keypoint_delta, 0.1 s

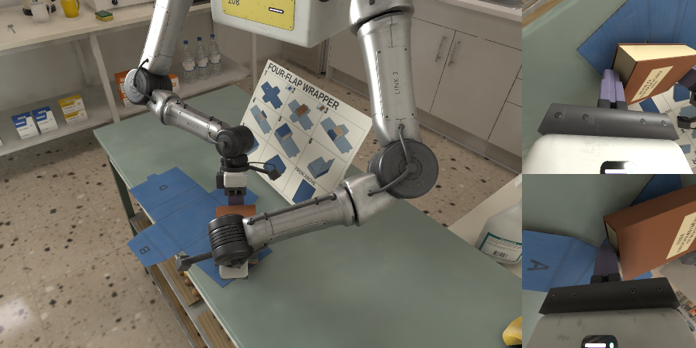R -68 683 688, 0 92 -40, 4 -40 -92, 0. L -59 677 511, 0 92 40, -5 -40 92, 0. Base. Camera 719, 0 64 77, 100 1 0

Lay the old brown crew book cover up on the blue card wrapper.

R499498507490497492484496493 L459503524516498505509499506 B500500500
